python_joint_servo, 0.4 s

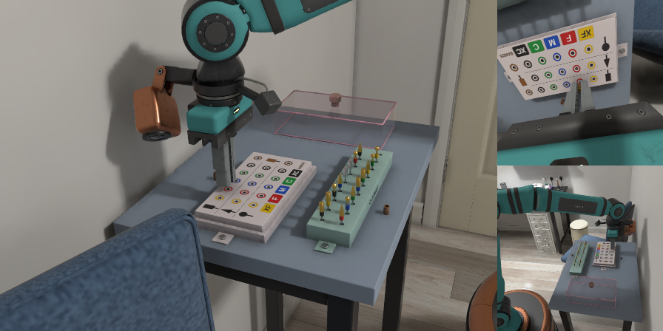R joints -50 12 97 0 71 32, 510 545 46, -1 0 -100, -32 95 0, 5. Camera -24 1024 442, 63 -62 -47, -72 -69 -5
arm.servo_j([-0.880, 0.215, 1.692, 0.004, 1.234, 0.550])
arm.gripper.move(0.005)

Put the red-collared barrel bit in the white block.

arm.servo_j([-0.882, 0.214, 1.697, -0.003, 1.226, 0.555])
arm.gripper.move(0.017)
